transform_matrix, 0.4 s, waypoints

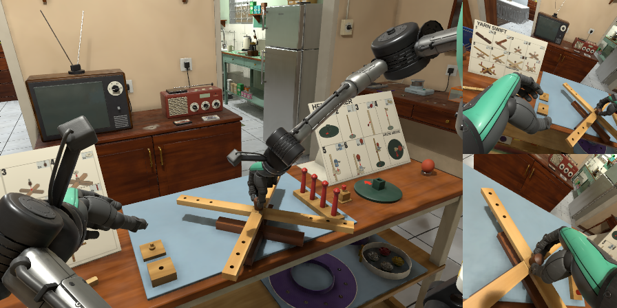R 474 -112 119, 5 1 -100, 80 -59 3, 18, tips 15 31 124, 23 62 125, 7 65 124, -10 43 56, -22 42 51. L 441 263 285, 7 -79 -62, -100 -9 0, 48, tips 15 -15 124, 21 -78 125, 4 -78 125, -12 -79 122, -27 -81 109. Base. Camera 62 443 552, 61 -68 -40, -75 -66 -2
right matrix: 0.593 0.804 0.046 0.474 0.804 -0.594 0.008 -0.112 0.034 0.032 -0.999 0.119; gripper: 0.018; thumb: 0.015 0.031 0.124; index: 0.023 0.062 0.125; middle: 0.007 0.065 0.124; ring: -0.010 0.043 0.056; little: -0.022 0.042 0.051
left matrix: 0.055 -0.996 0.067 0.441 -0.613 -0.087 -0.785 0.263 0.788 0.002 -0.615 0.285; gripper: 0.048; thumb: 0.015 -0.015 0.124; index: 0.021 -0.078 0.125; middle: 0.004 -0.078 0.125; ring: -0.012 -0.079 0.122; little: -0.027 -0.081 0.109
base: 0.000 0.000 0.000

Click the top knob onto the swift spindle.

right matrix: 0.593 0.804 0.037 0.473 0.804 -0.594 0.009 -0.113 0.029 0.025 -0.999 0.113; gripper: 0.003; thumb: 0.018 0.056 0.115; index: 0.022 0.051 0.121; middle: 0.006 0.053 0.120; ring: -0.010 0.043 0.055; little: -0.021 0.042 0.051
left matrix: 0.057 -0.996 0.066 0.443 -0.613 -0.087 -0.785 0.263 0.788 0.004 -0.616 0.284; ring: -0.012 -0.078 0.122
